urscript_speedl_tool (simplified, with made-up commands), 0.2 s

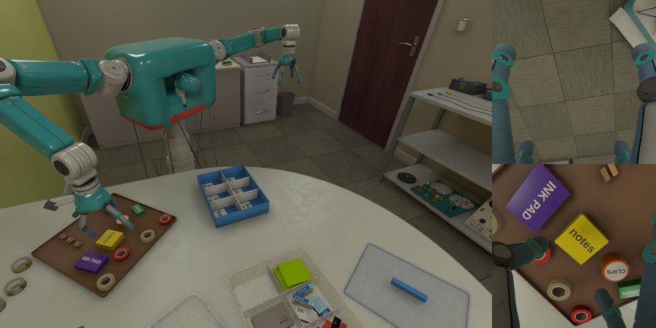R -407 547 501, 0 100 0, 25 1 97, 65, tips 0 -40 123, 92 0 112, 0 39 123, -96 0 108. L 205 369 1311, 0 100 0, -57 0 -82, 126, tips 0 73 123, 73 0 123, 0 -73 123, -73 0 123. Base. Camera 645, 0 56 83, 100 0 0

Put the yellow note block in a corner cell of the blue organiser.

right: speedl(in_tool([-0.016, 0.011, 0.076, 0.00, 0.00, 0.00]), a=5)
right: rq_move(123)
right: set_thumb([0.000, 0.000, 0.000])
right: set_index([0.000, 0.000, 0.000])
right: set_middle([0.000, 0.000, 0.000])
right: set_ring([0.000, 0.000, 0.000])
left: speedl(in_tool([0.000, 0.000, 0.000, 0.00, 0.00, 0.00]), a=5)
left: rq_move(0)
left: set_thumb([0.000, 0.000, 0.000])
left: set_index([0.000, 0.000, 0.000])
left: set_middle([0.000, 0.000, 0.000])
left: set_ring([0.000, 0.000, 0.000])
set_base([0.000, 0.000, 0.00])
